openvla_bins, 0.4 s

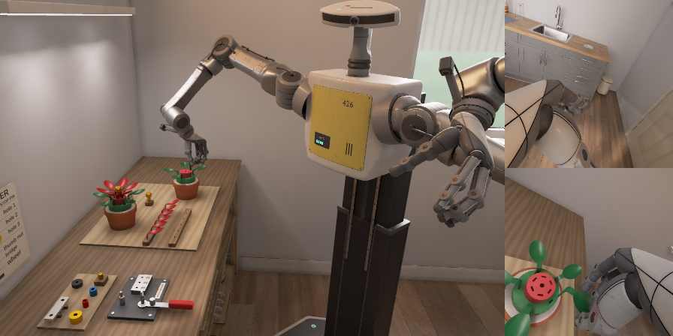R -246 -29 1672, 1 95 31, 51 -28 82, 17, tips 15 29 135, 26 76 136, 6 48 125, -12 66 132. L 252 28 591, -78 62 12, -25 -48 84, 104, tips 9 10 133, 25 -112 135, 6 -113 135, -11 -113 131. Base. Camera 785, 2 -93 -37

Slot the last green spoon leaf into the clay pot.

129 135 130 125 128 133 34 128 128 128 128 128 128 128 128 128 128 128 128 128 128 128 128 128 128 255 128 128 128 128 128 128 128 128 128 128 128 128 128 128 128
